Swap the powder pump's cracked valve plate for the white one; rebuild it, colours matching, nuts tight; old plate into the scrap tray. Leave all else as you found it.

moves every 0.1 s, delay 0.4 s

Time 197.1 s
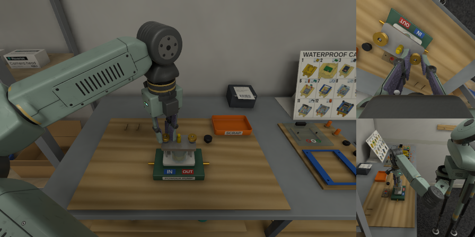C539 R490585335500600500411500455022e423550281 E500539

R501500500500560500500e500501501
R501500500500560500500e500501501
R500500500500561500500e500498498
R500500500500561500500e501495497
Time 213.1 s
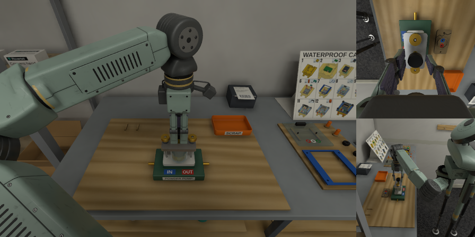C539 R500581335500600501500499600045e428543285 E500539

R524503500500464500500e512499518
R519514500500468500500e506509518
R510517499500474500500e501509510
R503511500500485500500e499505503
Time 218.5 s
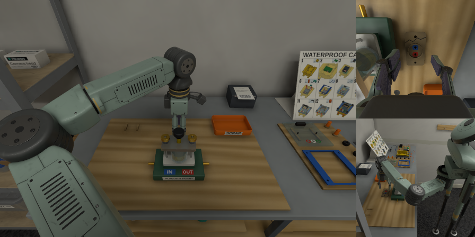C539 R500605363500600500500500600068e434558303 E500539

R500522500
R500515500499500500478
R500508500
hold
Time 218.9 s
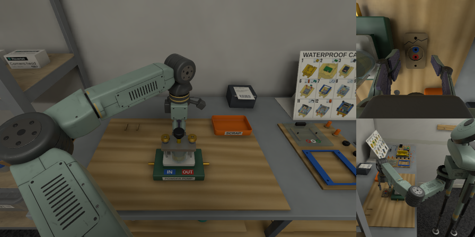C539 R500611363500600500500500600068e433561303 E500539

hold
hold
hold
hold
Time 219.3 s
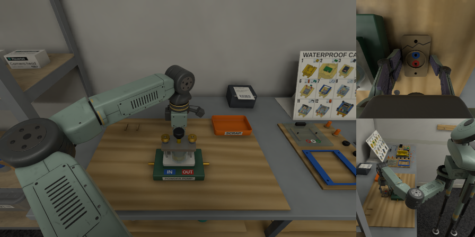C539 R500618363500600499500501600060e433564303 E500539

R499499500
hold
hold
hold
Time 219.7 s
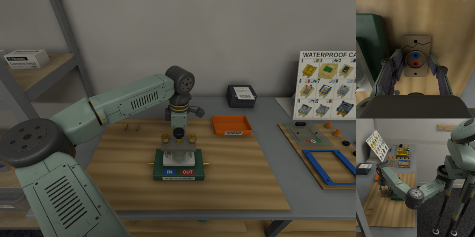C539 R500618363500600500500500600055e433564303 E500539

R501491500
R504482501
R515476506
R528476511
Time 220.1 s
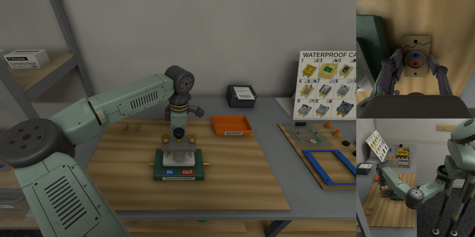C539 R500618363500600500500500600055e433564303 E500539

R540481515
R547488517
R549494518
R549498518501500499500
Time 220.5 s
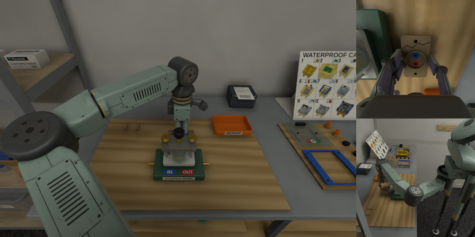C539 R504610365500600499500501600055e435561305 E500539

R549499519
R549499519
R547500518
R544500517
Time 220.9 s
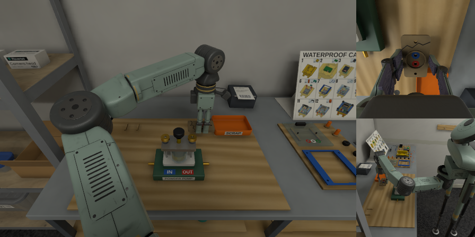C539 R524606372500600499500501600055e451557317 E500539

R536500513
R524500509
R511500505
hold
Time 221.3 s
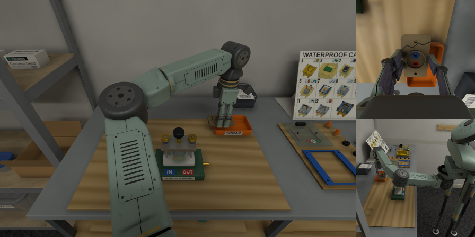C539 R545605380500600499500501600055e470557327 E500539

hold
hold
R502506501500499500500
R505513502
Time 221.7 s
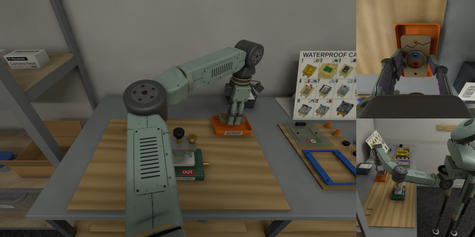C539 R554605383500600500500500600055e481557330 E500539

R504520502
R502524500
R500520500
R500514500
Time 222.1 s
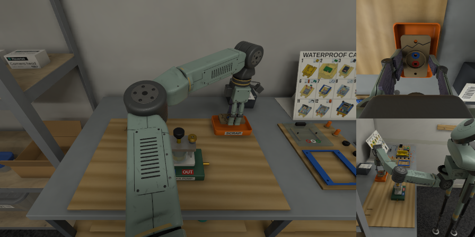C539 R554607384500600500499500600055e482558330 E500539

hold
R500502500
hold
hold
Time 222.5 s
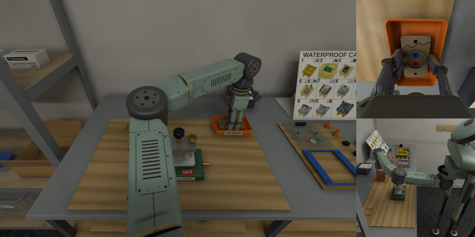C539 R555616384500600500499500600055e482562331 E500539

R499500500500500500510
R499500500500500500506
hold
hold
R500496500
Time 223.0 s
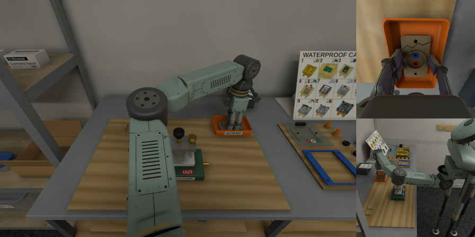C539 R555617384500600500499500600055e481563332 E500539

R500488500
R501479500500500500540
R501473500500500500540
R500466498500500500540
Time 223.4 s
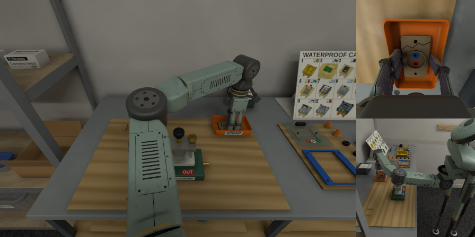C539 R555617384500600500499500600061e481563331 E500539

R500458494500500500540
R500457489500500501540
R500460483500500501538
R500468483500500500500
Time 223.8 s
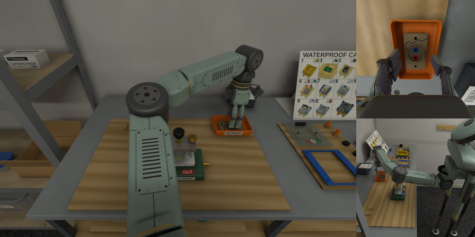C539 R555607384500600500499500600070e482559331 E500539

R500476486
R500486491
hold
hold
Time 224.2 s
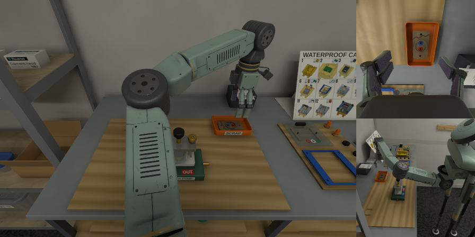C539 R555589378500600500499500600104e483550328 E500539

hold
R500500500
hold
hold
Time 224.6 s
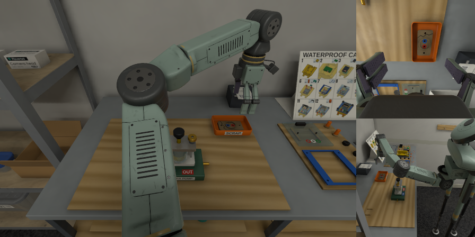C539 R555584375500600500499500600120e482547326 E500539

hold
hold
hold
hold
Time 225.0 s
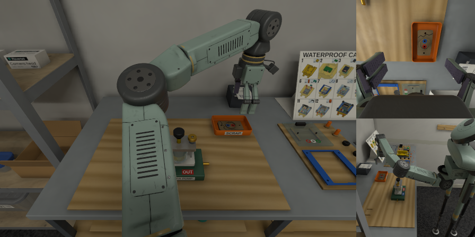C539 R555584375500600500499500600120e482547327 E500539

hold
hold
hold
hold
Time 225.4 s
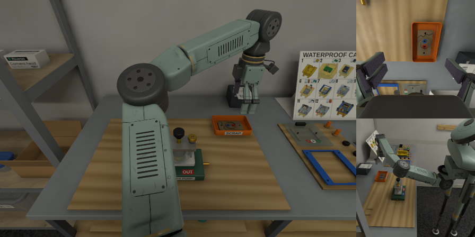C539 R555584375500600500499500600120e482547327 E500539

done
